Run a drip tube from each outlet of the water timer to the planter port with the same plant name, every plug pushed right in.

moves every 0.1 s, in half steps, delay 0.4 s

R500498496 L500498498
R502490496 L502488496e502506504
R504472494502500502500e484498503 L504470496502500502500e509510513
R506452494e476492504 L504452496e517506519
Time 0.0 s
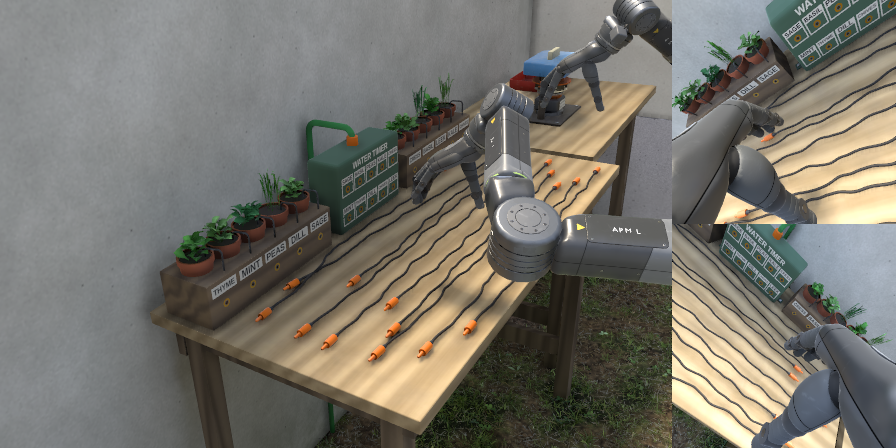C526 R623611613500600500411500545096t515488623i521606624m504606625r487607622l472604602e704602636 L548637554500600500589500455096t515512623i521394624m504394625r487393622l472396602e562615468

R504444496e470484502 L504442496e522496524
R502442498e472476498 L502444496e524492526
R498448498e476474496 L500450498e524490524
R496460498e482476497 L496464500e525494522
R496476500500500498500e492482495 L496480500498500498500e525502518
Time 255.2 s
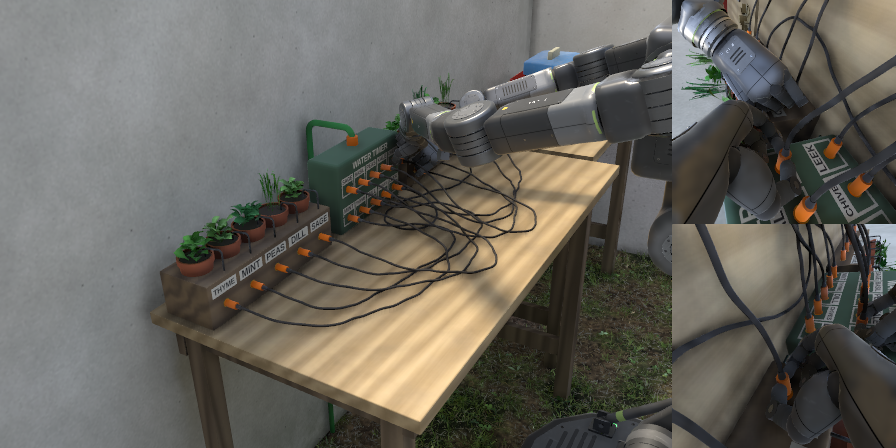C526 R545670671447575540448508415002t521534607i518558607m506545563r490543556l478541551e649602653 L529653648444575535439491421002t520465606i519442608m506455563r490457556l478459551e557599539

Rt500499500i500501500 Lt500501500i500499500
Rt500498500 Lt500502500
Rt500498500i500502500 Lt500503500i500498500
Rt500497500i500502500 Lt500503501i500498500
Rt500496501i499504500 Lt500503500i500497500
Rt500498500i500503500
Ri500501500
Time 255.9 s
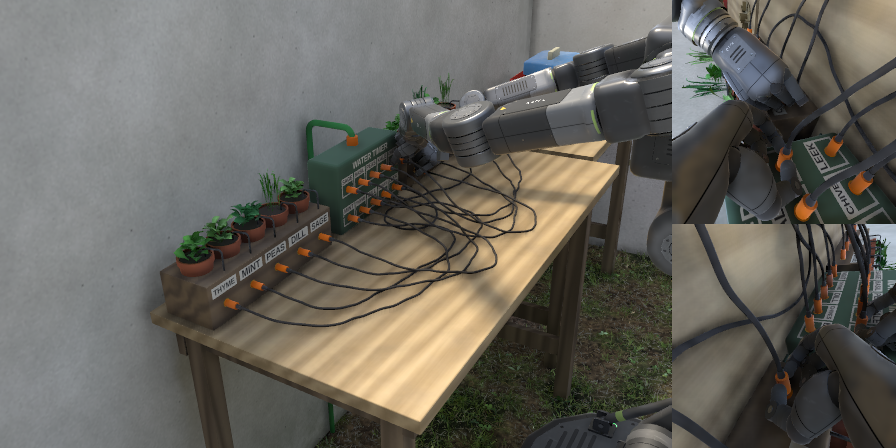C526 R545670672446574540448509415004t521533607i518559607m506545563r490543556l478541551e649602653 L529653648443574535440491421004t520467606i519440608m506455563r490457556l479459551e556599539

hold
Ll499500500
R506498494 L505500492
R511500489500502500500 L511502489500498498500
R515500487t499500500i500501500m500499503r500499502l500499502 L517502487
R515498485500502500500t498500500m500499507r500500504l501497503e513490509 L519502487500496500500
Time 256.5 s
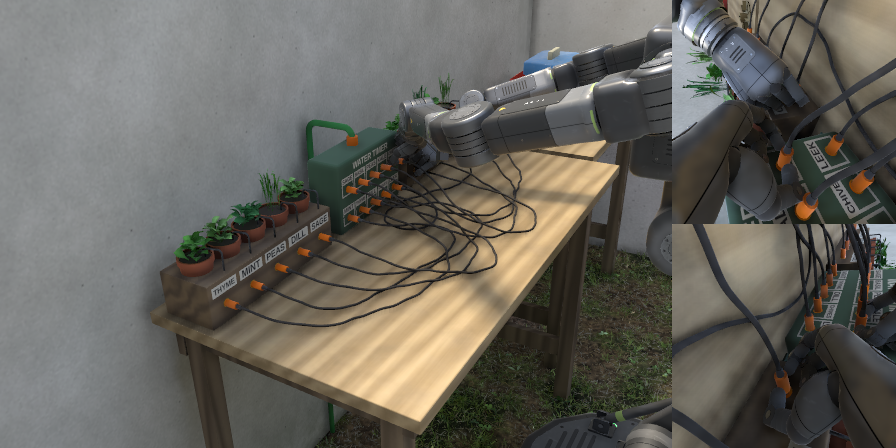C526 R545670672446574540448509415009t521530607i518563607m506545563r490543556l478541551e649602653 L529653648443574535440491421009t521470606i519437608m506455563r490457556l479459551e556599539

R515498487500502500500t497500500m500498507r500499503l501498505 L519500487
R513498487500504500500m500500506r500498506 L519500489t499500500i499499500m500501504r500500503l501502502
Rm500500505l500500502 Lt498500500m500501507r500502506l501501503
R502496494r500499505l500500502 Lt498500500m500501507r500501504l501501506
Rr500500502 Lm500500506r500503504
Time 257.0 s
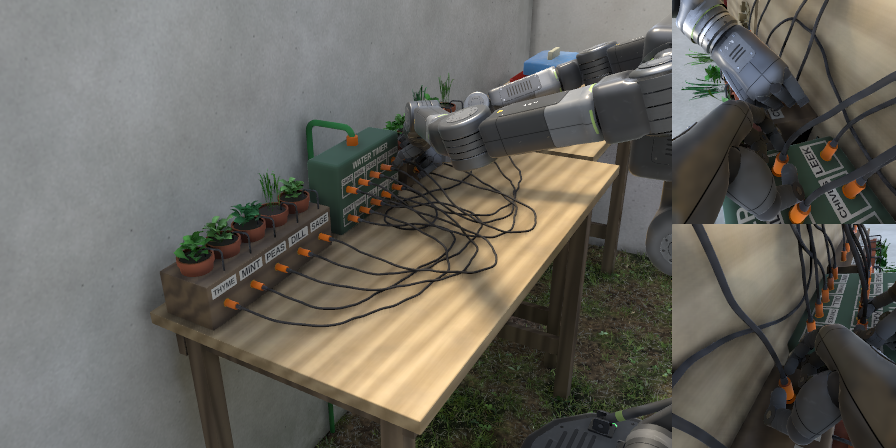C526 R547671670447574541447509416009t520530607i518563607m506544568r490542559l479539554e652601655 L531653646442574534441491420009t520470606i519437608m506455563r490457556l478459551e555600536

Rr500500502l501500502 Lt499500500m500500504r500502504l500500502
Ll500500502
Rl500500502 Ll500501502
Lr500499501
L502496496500498500500m500500501
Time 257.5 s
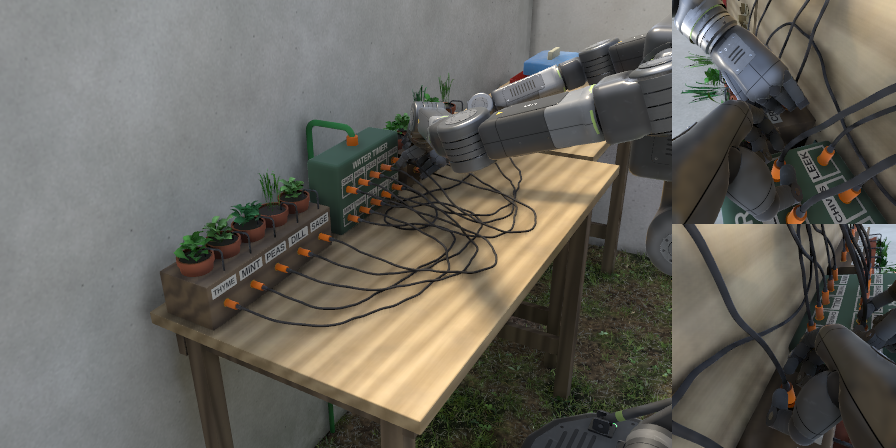C526 R549671669448574542446508417009t518530607i518564607m506543574r490540565l479539558e654599656 L533654646442574534441491419009t518470606i518436608m506457573r490460563l479460557e554601535

hold
L502496496
hold
hold
Rt499505500i500496501 L498494496t500495500i501505500
R500496498 L498494494
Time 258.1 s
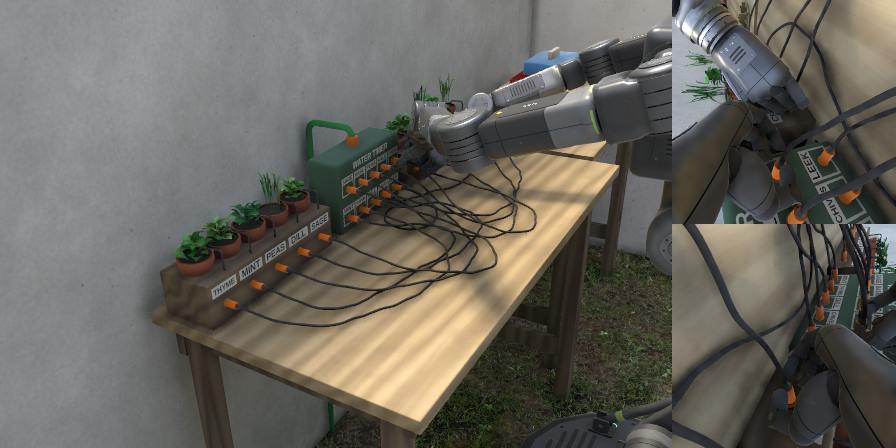C526 R549671669448574542446508417009t518530607i518564607m506543574r490540566l478539560e654599656 L533654646442574533442491419009t518470606i518436608m506457574r490460566l478461559e554600535

Ri500495500 L498494494i500505500
Rt500502500i500494500 Li500505500
R500496498 Li500505500
Rt500496500i501495500 L500498498t500498500i501505500
Rt500499499i500498499 Lt500497500i501505499
R498498500t500503498i501496497m500500499r500500498l501501498 L498500500t500501500i500501499
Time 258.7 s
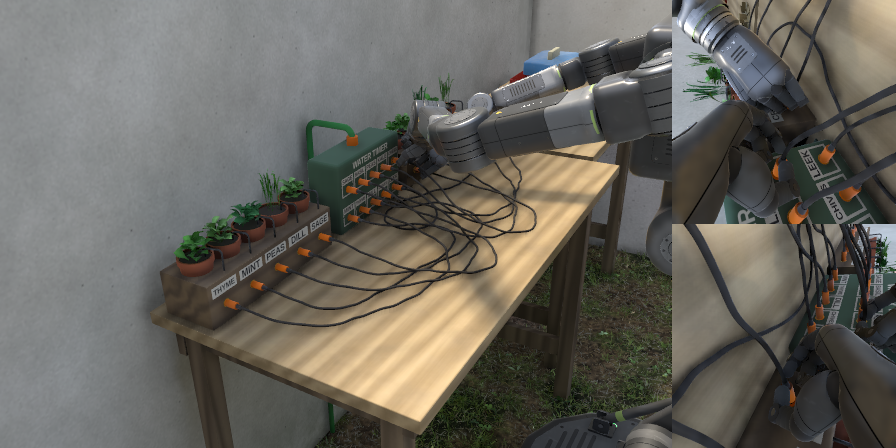C526 R549671669448574542446508417002t517534607i518559608m506543574r490540566l478539560e654599656 L533653645442574533442491419001t518465606i518441608m506457574r490459566l478461559e553600534

R494498502t501506497i501496497m500500497r500500497 L496500502t500497498i501505497m500500499
R492498503r500500497l501501497 L492500503t500492496i501509495m500500497r500500497l501499498
R487496507t500505498i501495498m500500497r500500497 L486500503t501489494i502511493
R483494511t500506498i501494497m500500497r500500497l500500498 L480498505i502511494m500500497r500500497l501499497
R477492514t499507498i501493497m500500497r500500497l500500498 L472498506m500500497r499500497
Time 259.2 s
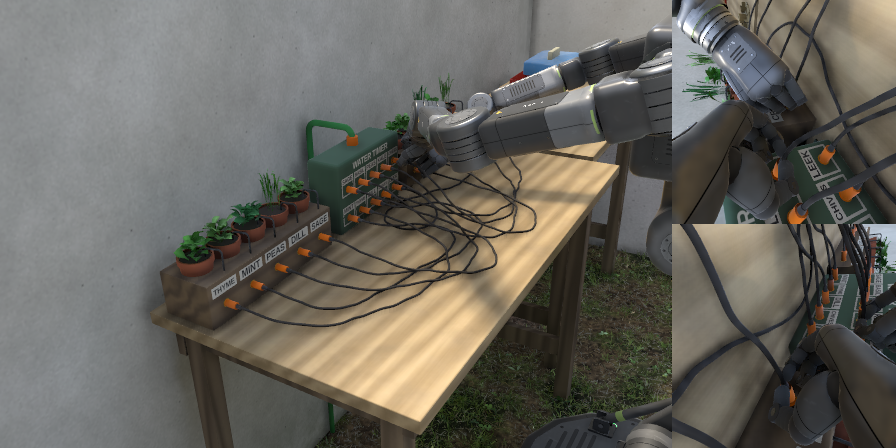C526 R549671669448574542446508416000t518534606i519554607m506543573r490540565l479539559e654600656 L533653645442574533442491419000t518465606i519445608m506457574r490459566l478461559e554600535

R475490518t499508497i501492496m500500497r500500497l500500498 L467496510m500500497l500500498
R475492520t499509496i501491495m500500497r500501497l500501498 L467498510m500500497r500500497l500500498
R474492522t498510495i501490495m500500497r500501497l500501498 L467498508
Rt498510496m500500497l500501498 L470500506t499490496m500500497r500499497l500499498
Rm500501498r500501498l500501498
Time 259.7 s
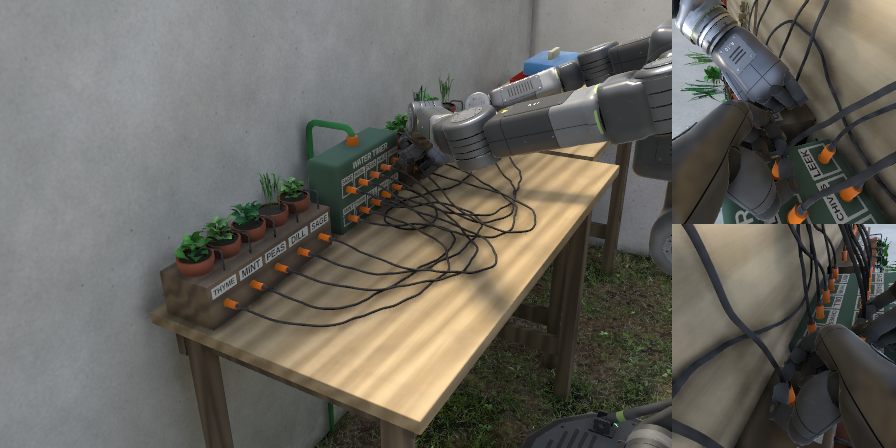C526 R548671669448575541446508416000t520535605i520554607m506543568r490540561l479540555e651601654 L532654646442575534442491419000t520464605i521446607m506457570r490459561l479460556e555600537

Rm500501498l500501498 Lm500500497r500499498l500499498
hold
Rm500501499r499501499
R485494511t497508497i498492497m500500501r499501500l500500501 L478496502t499492497i500509495m500499500
R492494505t496502499i496500500m500499505r500499502l501498502 L486496499t498498500i499503498m500500504r500500503l501501502
